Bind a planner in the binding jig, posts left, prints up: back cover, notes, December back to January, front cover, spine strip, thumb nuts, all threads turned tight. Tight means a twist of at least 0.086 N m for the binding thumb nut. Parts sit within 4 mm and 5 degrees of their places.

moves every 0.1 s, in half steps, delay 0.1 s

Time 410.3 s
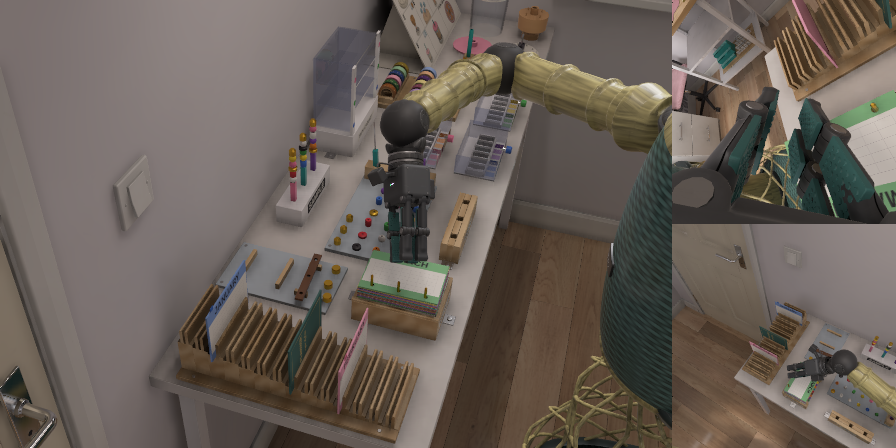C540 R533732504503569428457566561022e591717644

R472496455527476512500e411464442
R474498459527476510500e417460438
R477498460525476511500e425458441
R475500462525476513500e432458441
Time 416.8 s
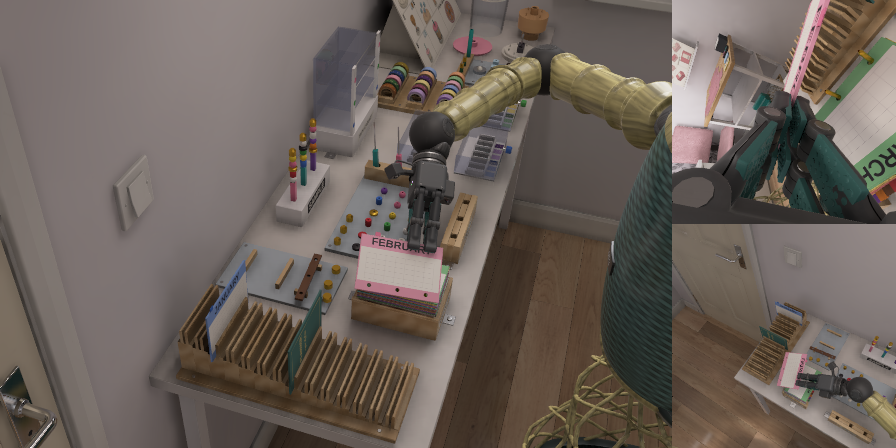C540 R542736517483538409492592539002e634726660

R519518531475524489500e585508514
R516516527479520490500e574508510
R515512521484516491500e556506504
R509508514489510494500
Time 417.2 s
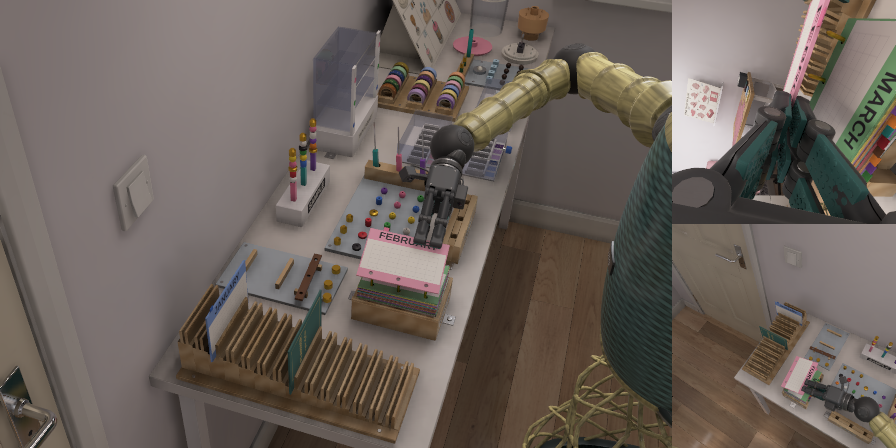C540 R546739524470524408504597524002e649727663

R506504507493506497500
hold
hold
R500500498
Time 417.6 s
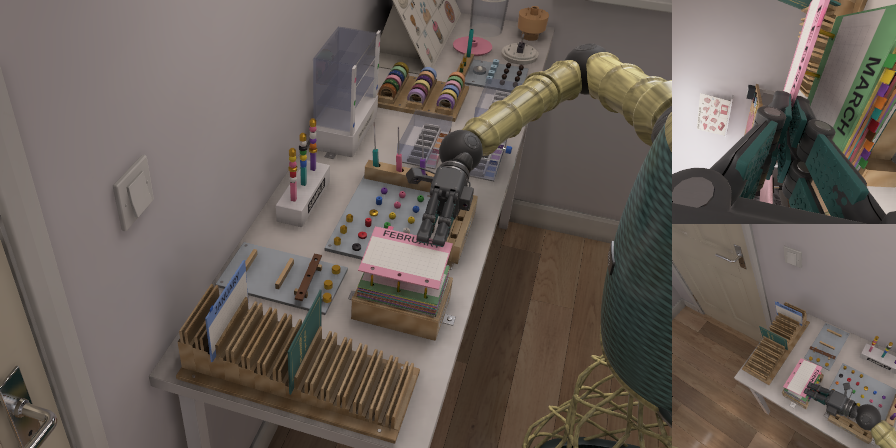C540 R547740525467521408507598520002e652727663

hold
R500502500
R500506500
R500512498
R500516498
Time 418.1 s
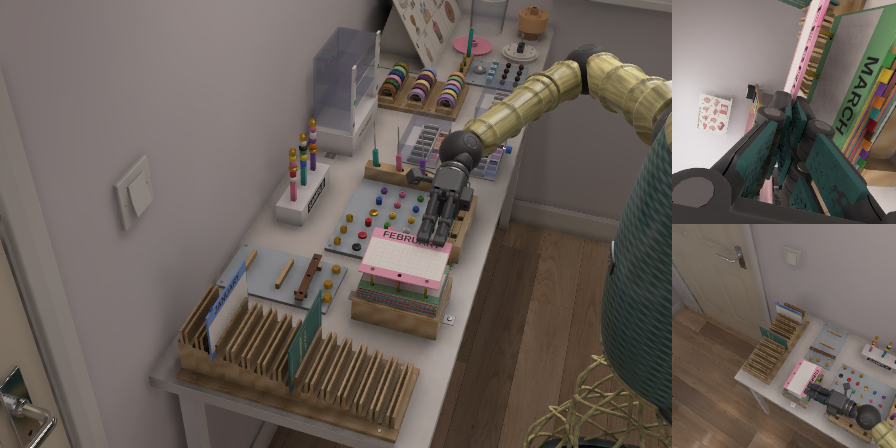C540 R547741525467521408507598520002e652728663

R500518498
R500522498
R500524500
R500522500
